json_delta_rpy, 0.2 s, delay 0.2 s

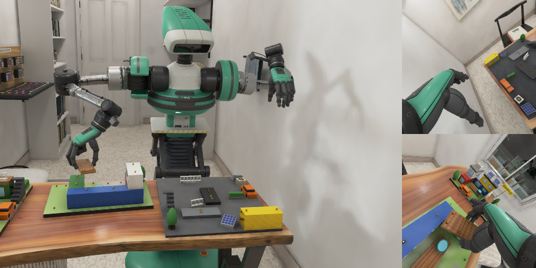R 416 -403 894, 1 0 -100, 33 -95 1, 46, tips 15 16 124, 24 77 125, 6 77 125, -10 42 56, -22 42 51. L 360 328 1125, 0 -1 -100, -100 1 0, 96, tips 15 12 123, 21 -106 124, 4 -106 125, -13 -107 122, -28 -104 102. Base. Camera 1654 -231 1336, -95 19 -25, 19 98 5

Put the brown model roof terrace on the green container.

{"right": {"position": {"x": -1.1, "y": -9.4, "z": -14.5}, "rotation": {"roll": 0.1, "pitch": -0.2, "yaw": -3.9}, "grip": 0.33}}
